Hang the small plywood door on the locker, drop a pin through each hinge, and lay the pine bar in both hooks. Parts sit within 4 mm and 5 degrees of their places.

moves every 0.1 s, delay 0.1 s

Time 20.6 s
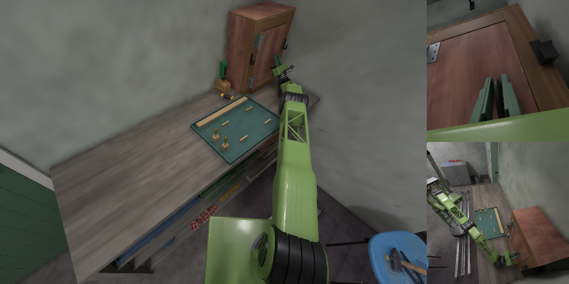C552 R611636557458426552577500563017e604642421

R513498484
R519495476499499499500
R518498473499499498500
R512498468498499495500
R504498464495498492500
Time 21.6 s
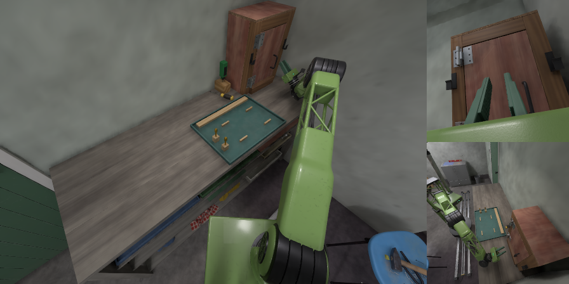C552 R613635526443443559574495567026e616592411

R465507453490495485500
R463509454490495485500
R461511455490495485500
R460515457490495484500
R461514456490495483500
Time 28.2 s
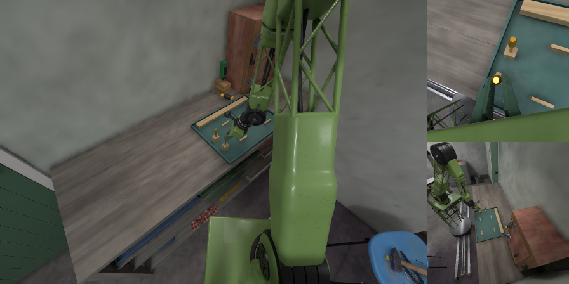C552 R516672391454588514529500596015e546502368

R500475499
R500483500
R500490501
R500495501
hold
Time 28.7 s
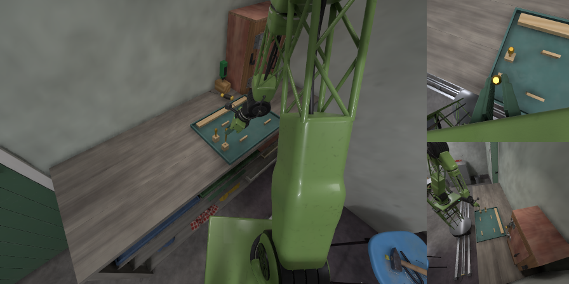C552 R516661391454588514529500596015e547493356

hold
hold
R505493510500501500500
R510485521500503500500
R516478531500505500500
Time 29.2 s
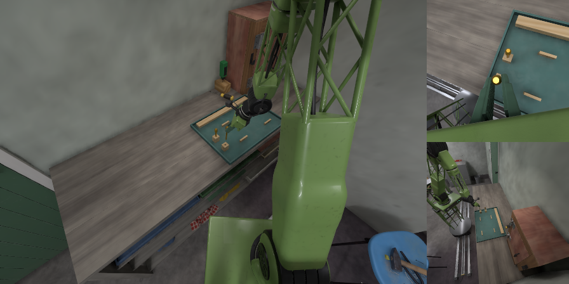C552 R518659394454588514530500595015e547492355

R518474538501505500500
R520471542501506500500
R521469543500506500500
R521469543500506500500
R521470544500506500500
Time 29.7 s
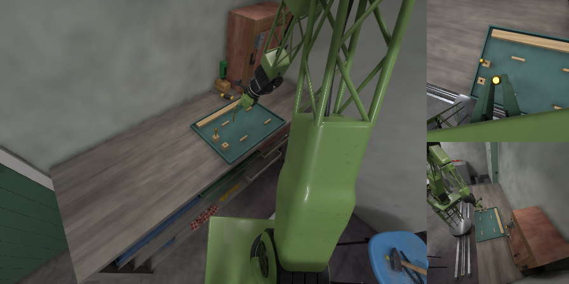C552 R528644415456588519539500592015e553488348

R521470544501507500500
R521469544501507500500
R521469544501506500500
R521470544500506500500
R521470544500506500500
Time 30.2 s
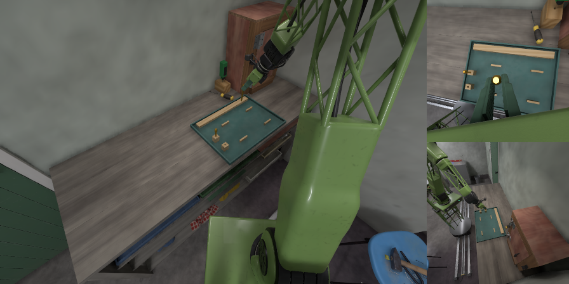C552 R539629436458588523549500587015e558487346

R521470543501506500500
R521470543501507500500
R521470544501507500500
R521470544500506500500
R521470543500506500500
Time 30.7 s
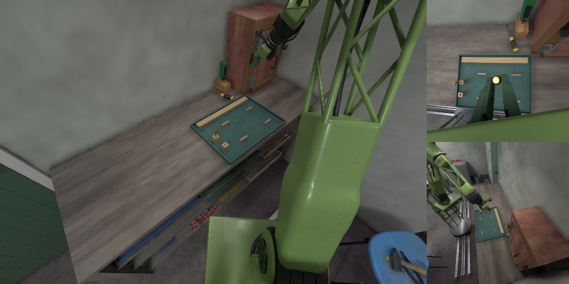C552 R552612462462588528559500580015e563489349

R521470543501506500500
R521470544501506500500
R522470544501506500500
R522470544501507500500
R521469544501507500500
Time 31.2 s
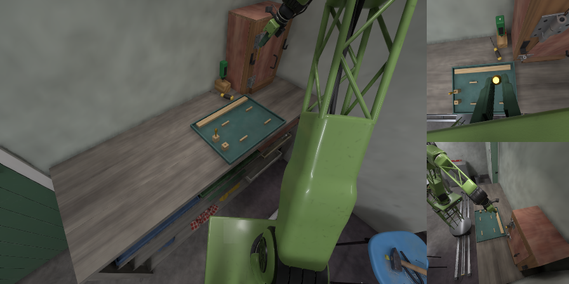C552 R563595485465588532568500573015e567495357

R520470544501506500500
R520471543501506500500
R519472542501506500500
R513477540501505500500
R505484537500504500500
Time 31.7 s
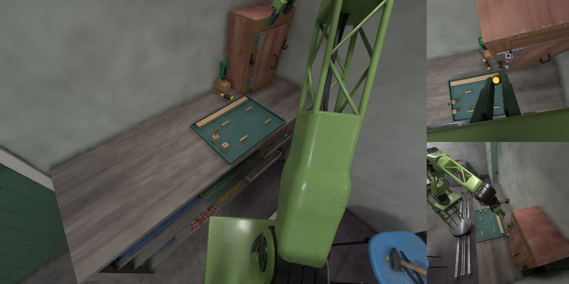C552 R574579507469588536576500565015e572506370

R496491532
R491497525
R490499517
R492500511
R496500505
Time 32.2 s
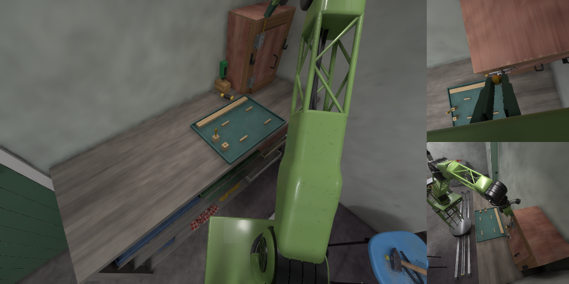C552 R572576521470588537577500563015e572518383

R498501502
hold
hold
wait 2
R500502500
R499504500
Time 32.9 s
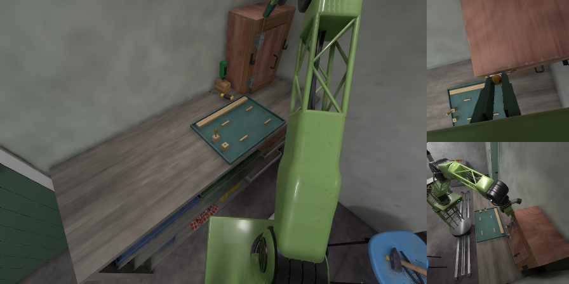C552 R571576522470588537577500563015e571520384

R499507500500500499500
R499510500
R499514500
R500517500
R500519500
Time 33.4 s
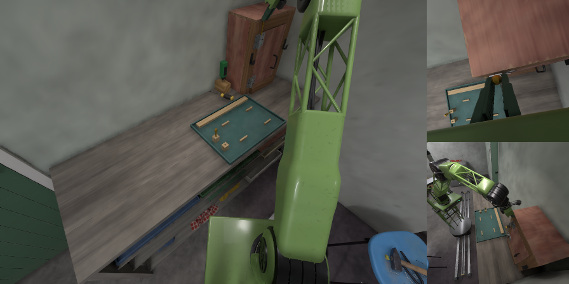C552 R571581522471588537577499563015e571520385

R500521500
R500522500
R500523500
R500520500
R500517500
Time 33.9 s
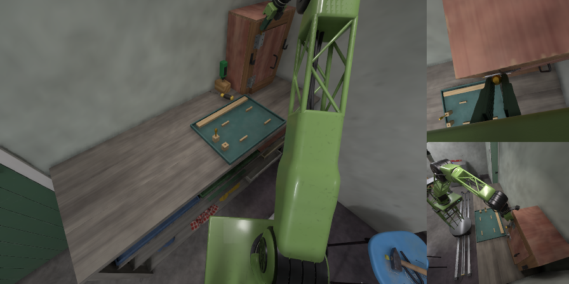C552 R571592522471588537577499563015e571521386

R500511500
R500507500
R500503500
hold
hold
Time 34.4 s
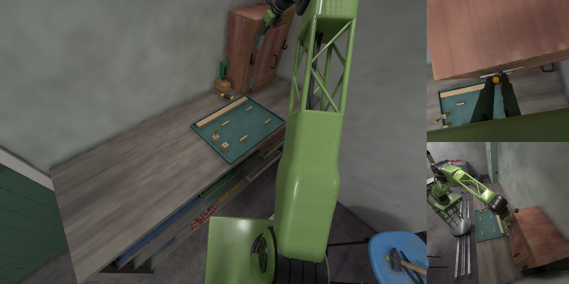C552 R571598522471588537577499563015e571522386

R500500500500500500515
R500500500500500500511
hold
hold
hold
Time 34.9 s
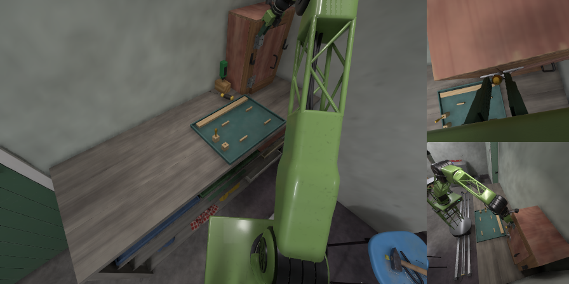C552 R571598522471588537577499563026e571522386

hold
R505495494
R509491487
R510489478501500501500
R507494472501499501500
R500502465501497502500
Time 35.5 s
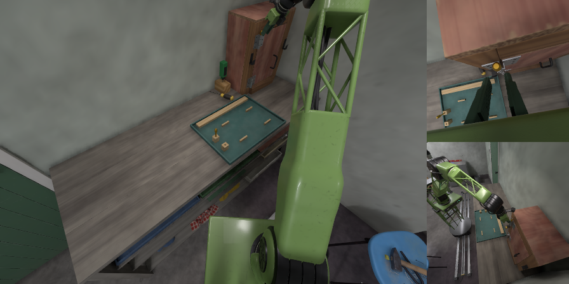C552 R574595515470588538577499563026e573517381

R492510461501496503500
R485518458501496503500
R480522457502495503500
R476524457502495504500
R475526459502496504500
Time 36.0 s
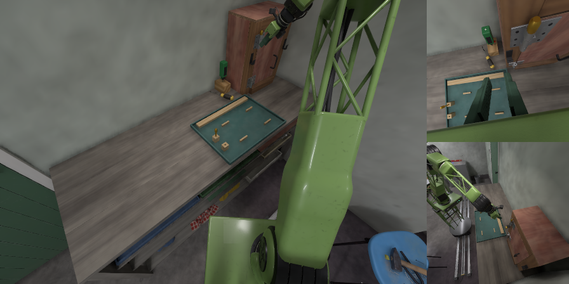C552 R567603494463584539572500569026e571503367

R474527461502496503500
R472527462502495503500
R471528463502495503500
R472529463502495503500
R472528462501495503500
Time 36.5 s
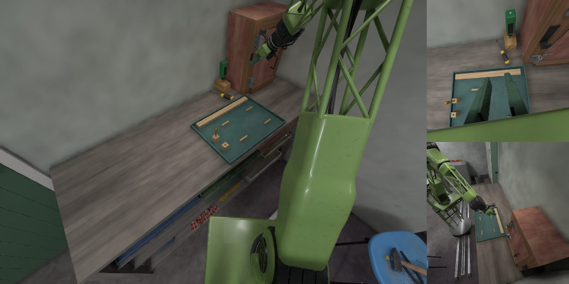C552 R554616475455580539567501574026e567496359

R473527461501496503500
R473527461501496503500
R473527460501495503500
R474527460501495503500
R474527460502496503500
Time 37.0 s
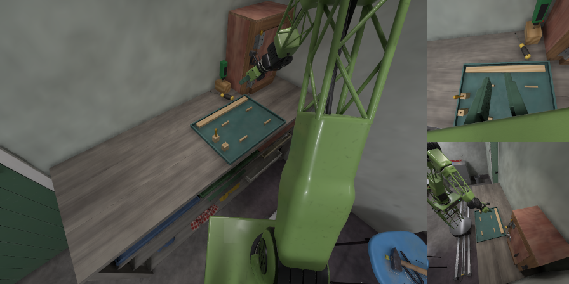C552 R537632453447576538560502580026e562494356

R473526460502496503500
R472527461501496502500
R473528462501496502500
R473528461502496502500
R472527461502496502500
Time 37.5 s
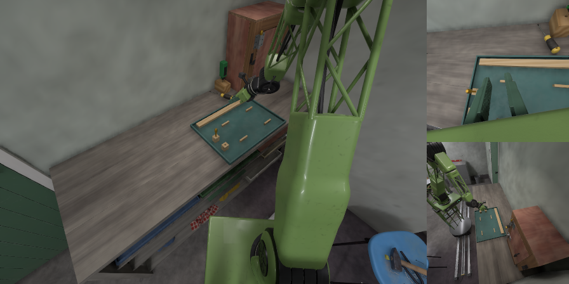C552 R522647432442572537555502584026e557495359

R472527462501495502500
R473528462501495502500
R475526464501496502500
R479523470501497502500
R484520478501498502500
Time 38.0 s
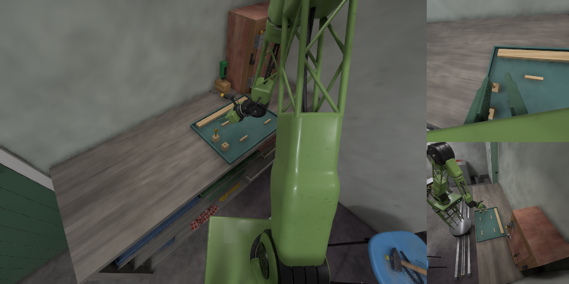C552 R509660413437570535549501587026e549502368

R491515486
R495509493500499500500
R498505498
R499503500500500500500
hold
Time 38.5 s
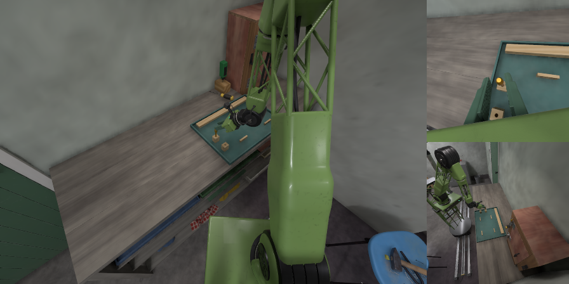C552 R504667407435568534547500588026e546508375

hold
hold
hold
R500506500500500500511
R499512501
R498517502
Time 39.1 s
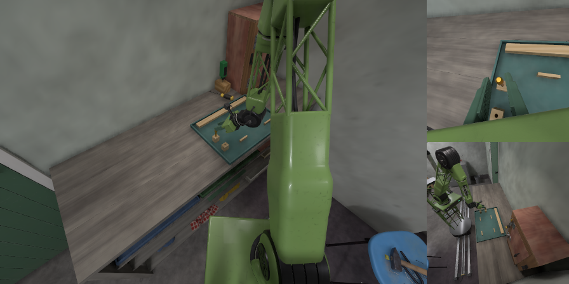C552 R504669407436568534547500588031e546509376

R497518501
R498517501
R498514500
R499509500
R499505500
